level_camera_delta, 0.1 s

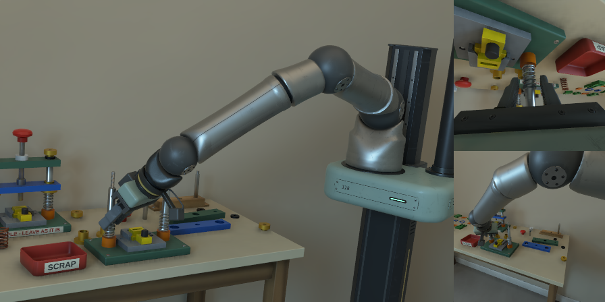R -204 430 1326, -60 74 30, -45 0 -89, 36. Base. Camera 1304, 2 19 98, 100 -9 0

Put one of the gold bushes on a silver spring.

R508490496500500500500
